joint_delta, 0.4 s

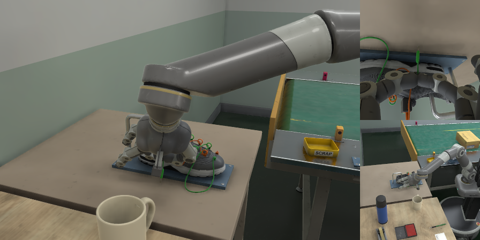R joints -23 30 13 79 -71 88 -1, 683 193 73, 37 -47 -80, 88 44 15, 0, tips 0 -15 157, 30 95 176, 0 3 160, -30 95 176. Torso joints 540. Camera 279 761 452, 49 -79 -37, -85 -53 1

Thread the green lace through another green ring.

R572597549291630558263500t500505497i500500500m500492495r500500500
